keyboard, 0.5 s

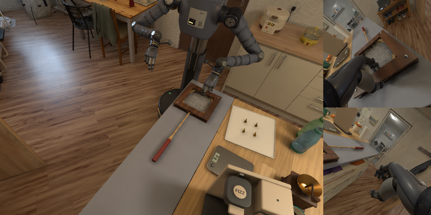R -13 804 1029, -8 93 -37, -21 -38 -90, 42, tips 15 18 124, 24 75 126, 6 75 126, -10 40 66, -22 39 59. L 375 930 956, -2 100 -3, 57 4 82, 35, tips 15 -21 125, 24 -72 125, 6 -71 125, -10 -43 56, -22 -41 51. Base. Camera 967, 5 76 64, 100 -7 0

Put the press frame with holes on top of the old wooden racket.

L> d1 r21 z18 thumb -1 10 0 index 0 -9 -1 middle 0 -11 0 ring 0 3 3 little 1 2 5
